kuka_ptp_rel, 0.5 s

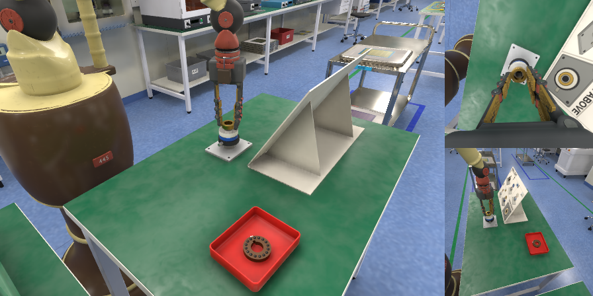R joints -33 20 27 103 0 30 99, 457 283 103, -1 0 -100, 91 41 -1, 38. Torso joints 260. Camera 908 -298 486, -53 65 -55, 78 62 -3

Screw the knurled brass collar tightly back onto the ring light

PTP_REL {A1 0.00, A2 0.32, A3 0.28, A4 -0.21, A5 0.00, A6 -0.39, A7 9.56}
GRIP(26.8)
